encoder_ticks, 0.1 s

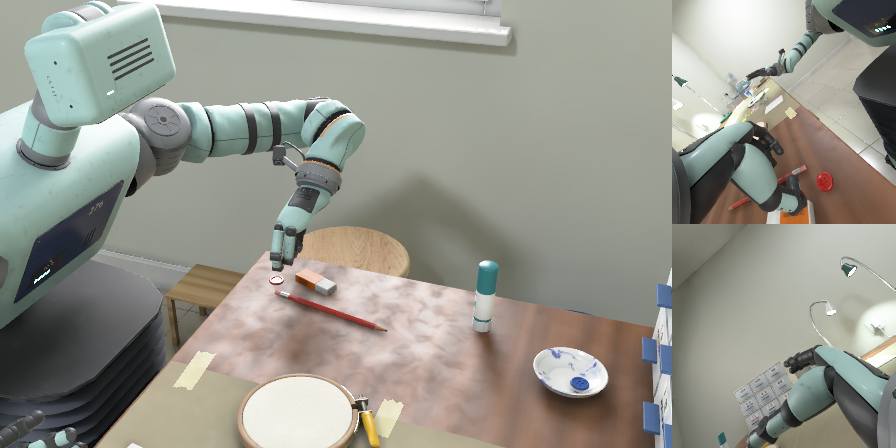R joints -33 62 46 135 39 33 94, 449 -340 126, 43 90 9, 81 -43 41, 81, tips 13 -10 103, 18 89 104, 3 90 105. L joints 83 73 -34 125 133 -76 6, 475 89 40, -11 -17 -98, -7 98 -16, 19, tips 14 -17 91, 14 -62 92, 5 -36 62. Torso joints 12. Camera 829 -667 571, -30 82 -49, 94 35 0
1672,2756,2568,3588,2487,2418,3112,81,13,-10,103,18,89,104,3,90,105,2998,2874,1665,3474,3567,1183,2119,19,14,-17,91,14,-62,92,5,-36,62,12

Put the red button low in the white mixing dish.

1672,2756,2568,3588,2488,2418,3112,81,13,-10,103,18,89,104,3,90,105,3008,2873,1650,3491,3595,1123,2073,19,14,-17,91,14,-62,92,5,-36,62,12
